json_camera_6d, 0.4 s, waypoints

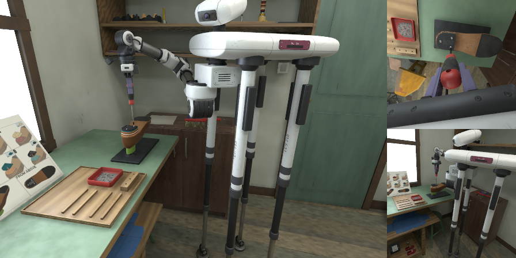R -291 -179 1004, 2 93 36, -18 -35 92, 31. Base. Camera 521, 2 -94 -35
{"arm": {"position": [-0.291, -0.179, 1.004], "rotation": [-0.984, 0.080, -0.160, -0.178, -0.348, 0.921], "gripper": 0.031}, "base": [0.000, 0.000, 0.000]}

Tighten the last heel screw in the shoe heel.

{"arm": {"position": [-0.293, -0.180, 1.003], "rotation": [-0.374, 0.349, -0.859, -0.927, -0.145, 0.345], "gripper": 0.022}, "base": [0.000, 0.000, 0.000]}
